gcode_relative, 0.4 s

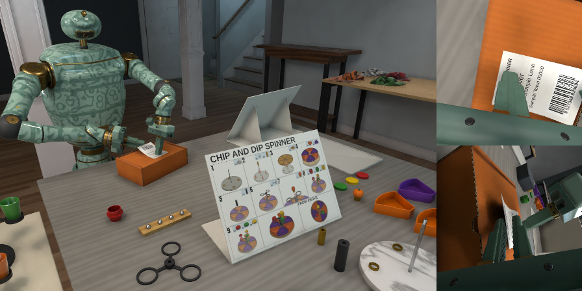R 508 -34 107, 73 64 -25, 30 3 95, 10. L 605 -22 94, 1 -26 -96, -100 -1 -1, 0. Base. Camera 1543 -772 617, -58 71 -39, 78 63 -1

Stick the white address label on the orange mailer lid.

T1 G91 G1 X-45.9 Y2.2 Z-18.3 A-9.6 B8.1 C-16.9 S10.3
T2 G91 G1 X0.0 Y0.0 Z0.0 A0.0 B0.0 C0.0 S0.3
